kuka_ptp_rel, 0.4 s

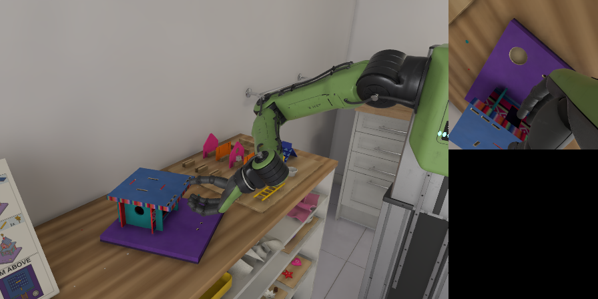R joints -30 64 130 -96 -79, 320 -518 1001, 41 -91 0, -5 -2 -100, 34, tips 15 22 124, 21 71 126, 4 71 125, -12 71 122. Torso joints 766. Base. Camera 868 -4 1439, -73 -56 -39, -62 79 3

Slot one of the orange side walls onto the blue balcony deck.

PTP_REL {A1 0.22, A2 0.04, A3 -0.02, A4 -0.10, A5 -0.14}
GRIP(34.4)
SET_torso({t1 39.4})
